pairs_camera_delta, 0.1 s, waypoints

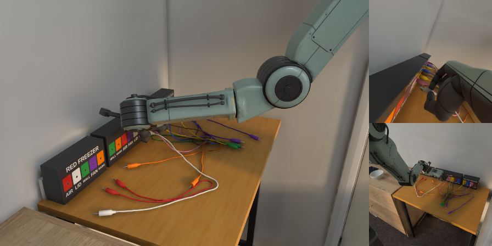R -108 35 993, -11 63 77, 40 -68 62, 0, tips 22 44 128, 25 67 131, 8 53 76, -14 51 67. Camera 494, 0 -91 -41

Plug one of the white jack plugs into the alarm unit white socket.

position x=-6 y=+1 z=+4 rotation rx=-0.4 ry=+0.8 rz=+0.0 grip=+1 thumb thumb_x=+2 thumb_y=+10 thumb_z=-5 index index_x=+1 index_y=-11 index_z=-6 middle middle_x=+0 middle_y=+0 middle_z=+0 ring ring_x=+0 ring_y=+0 ring_z=+0
